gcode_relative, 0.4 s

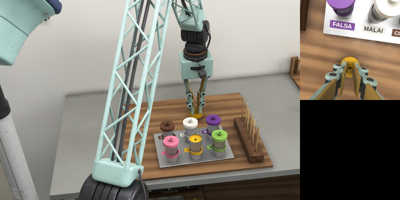R 729 -76 61, 0 1 -100, -38 93 0, 16. Base. Camera -603 -329 1047, 78 26 -57, 27 -96 -7

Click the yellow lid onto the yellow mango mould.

G91 G1 X-54.9 Y-9.5 Z59.7 A-0.2 B0.1 C0.0 S12.4
